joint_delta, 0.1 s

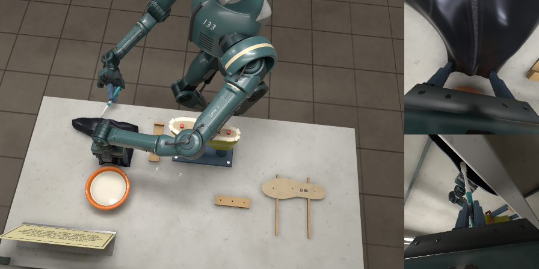R joints 21 18 -34 68 -42 58 10, 489 -12 57, 24 96 18, -48 27 -83, 11. L joints 73 30 -87 67 -107 79 -80, 571 216 25, 6 7 -100, -88 48 -1, 85. Torso joints 400. Base. Camera 472 712 1346, -18 -32 -93, -91 40 4

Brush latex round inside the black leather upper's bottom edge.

R524486508446514527496489 L497500499499499497500500 B500500500
